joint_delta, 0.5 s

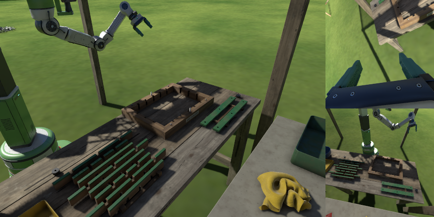R joints -36 55 9 80 -45 -100 -108, 970 168 382, 63 -33 -71, -75 -50 -43, 94. Torso joints 553. Base. Camera 749 -1535 748, 16 83 -53, 98 -21 -2

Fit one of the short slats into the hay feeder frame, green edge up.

R701458300430652503674500 B500500500
